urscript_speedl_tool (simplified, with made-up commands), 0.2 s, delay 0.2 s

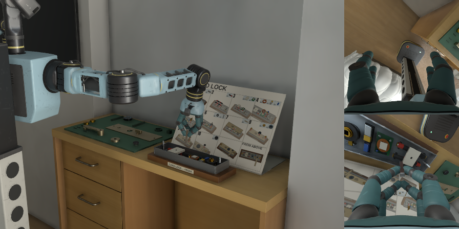R 62 490 1503, -12 98 18, -95 -17 26, 1, tips 19 -8 130, 19 9 131, -19 4 130, -19 -6 130. L -719 356 1912, 0 100 0, 100 0 -8, 112, tips 19 66 131, 19 -66 131, -19 -66 131, -19 66 131. Base. Camera 613, 0 27 96, 100 0 0

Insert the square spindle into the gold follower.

right: speedl(in_tool([0.045, -0.181, -0.031, 0.01, -0.17, 0.61]), a=5)
right: rq_move(255)
right: set_thumb([0.000, 0.000, 0.000])
right: set_index([0.000, 0.000, 0.000])
right: set_middle([0.000, 0.000, 0.000])
right: set_ring([0.000, 0.000, 0.000])
left: speedl(in_tool([-0.001, 0.001, -0.001, 0.00, 0.00, 0.00]), a=5)
left: rq_move(0)
left: set_thumb([0.000, 0.000, 0.000])
left: set_index([0.000, 0.000, 0.000])
left: set_middle([0.000, 0.000, 0.000])
left: set_ring([0.000, 0.000, 0.000])
set_base([0.000, 0.000, 0.00])
